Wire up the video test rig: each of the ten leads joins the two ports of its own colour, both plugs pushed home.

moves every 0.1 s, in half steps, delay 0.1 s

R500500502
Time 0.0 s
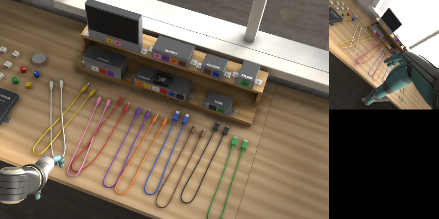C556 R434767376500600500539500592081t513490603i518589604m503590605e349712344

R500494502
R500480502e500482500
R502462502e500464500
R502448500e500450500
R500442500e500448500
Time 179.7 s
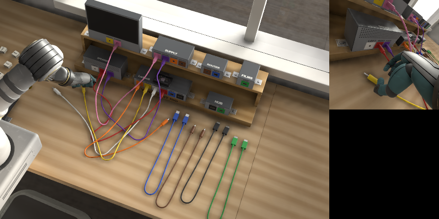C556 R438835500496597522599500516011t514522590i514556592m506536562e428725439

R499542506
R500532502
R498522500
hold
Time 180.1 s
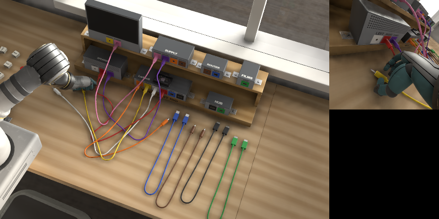C556 R438841501497597522599499517012t514522590i514558592m506536562e431732442

Ri500498499
Ri500498499
hold
Rt500502500i500497500
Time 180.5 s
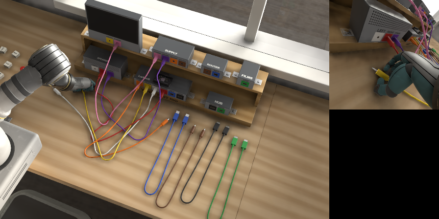C556 R438842501497597522599500517011t514523590i514556591m506536562e432733442

Rt501504500i501496500
Ri501496500
Rt501503500i501495500
Rt500502500i500496500
Rt500502500i500496500
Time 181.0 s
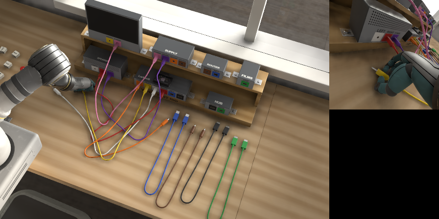C556 R438842501496597522599500517004t515526590i515550591m506536562e432733442

Rt500502500i500496500
Rt500501499i500497499
Rt501509495i502491494m500500498
Rt502516490i504485489m500500497
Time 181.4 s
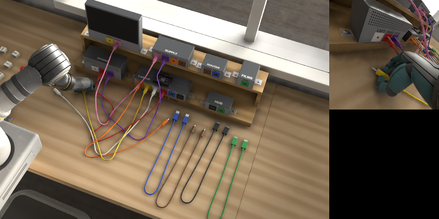C556 R438842501496597522599500517002t515527591i515548592m506536562e432733442

Rt502517490i503485489
R500502500t502518490i504483489m500500497
hold
R502502500m500500497
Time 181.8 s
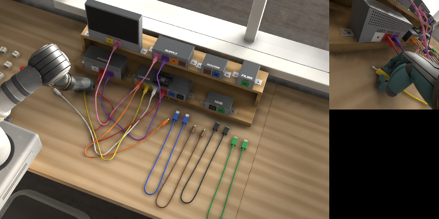C556 R438842501496597522599500517000t515529589i516547591m506536558e432734442

hold
hold
Ri504483488m500500497
hold
R500490500
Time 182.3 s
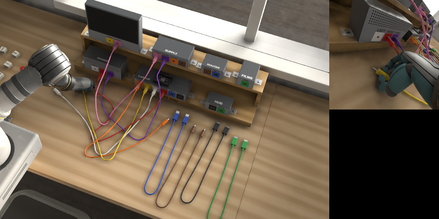C556 R438843501496597522599500517000t515529589i516547591m506536555e432734442

R500472500
R502450502498502500500m500501499
R506430503496506498500
R513424507493512495500
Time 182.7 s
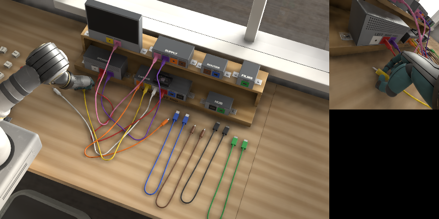C556 R438838501496598522599500517000t515529590i516547591m506537553e431730441

R521430510491520491500
R527436513493528489500
R527436513495534486500
R529434513496538484500
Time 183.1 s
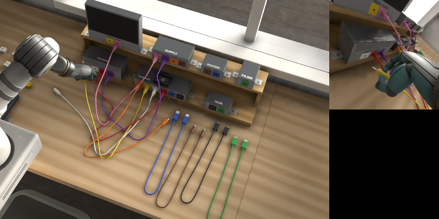C556 R441826502503598518600496506000t515529590i516547591m506537553e425722440

R532432515498538480500
R532436515502536478500
R532438515504534478500e488502519
R530448515506530479500
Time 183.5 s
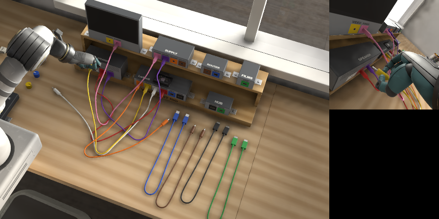C556 R447814505518597514597485483000t515529590i516547591m506537553e421719443

R526466516504526483500
R518482514503516488500
hold
hold
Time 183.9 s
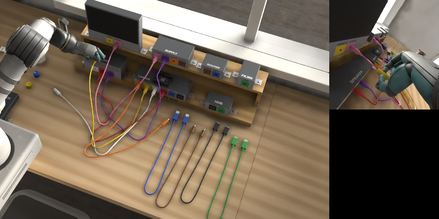C556 R452806508531594513591475466000t515529590i516547591m506537553e420721446

hold
hold
R508506515498500498500
R513514531497502494500
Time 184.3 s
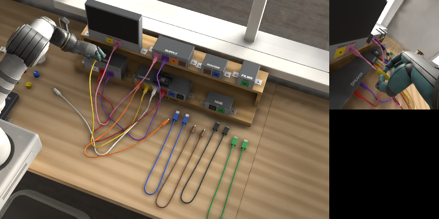C556 R453806508532594513590474466000t515529590i516547591m506537553e420722447

R517522547495502492500
R519522552
R522516554498498496500
R519510550
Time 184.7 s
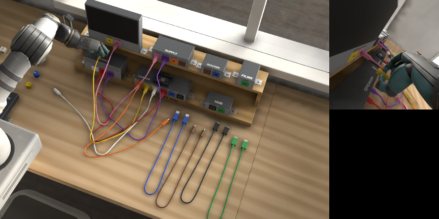C556 R456810517535593510589470466000t515529590i516547591m506537553e419730455

R516504543500500498500
R513500531500500498500
R508498517
hold
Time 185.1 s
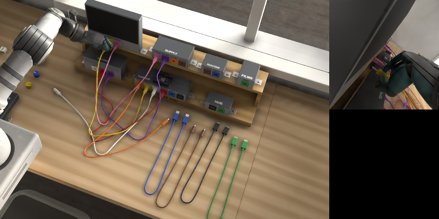C556 R459811523536593510589469466000t515529590i516547591m506537553e419734459

hold
hold
R503500506
R503498512
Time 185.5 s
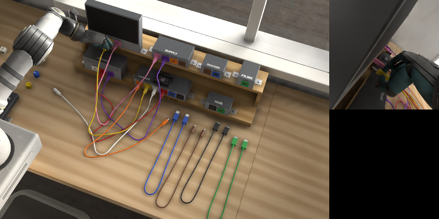C556 R459810524536593510589469466000t515529590i516547591m506537553e419734459

R504498516
R503500514
hold
hold
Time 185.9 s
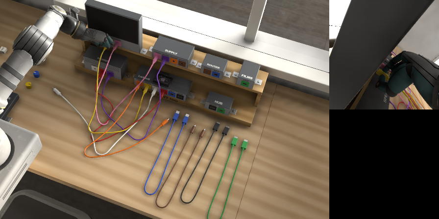C556 R460811526536593510589469466000t515529590i516547591m506537553e418736460

hold
R501500510t503520488i505480484
R502500518t504522486i506478481e501516508
R502502524t504523485
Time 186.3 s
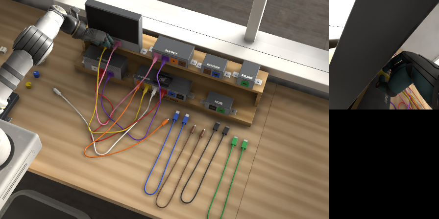C556 R460811527537593510589469466000t515529590i516547591m506537553e418736461

R501504526i506478480
R499502528
R499504530
R497504526
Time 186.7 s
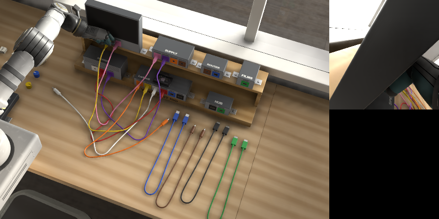C556 R460811529537593509588469465000t514531589i515548591m506537553e418740463

Rt505522484i506477481
R496504520
hold
hold
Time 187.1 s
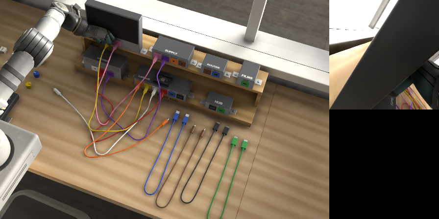C556 R461811530537592510588469465000t511531589i515549592m506537553e417741463

R499502508500498500500t508523482i507475478
R500500498500500500500t506519487i505478484
R500500498t502507496i502491496
R500500500t499500500i500500501
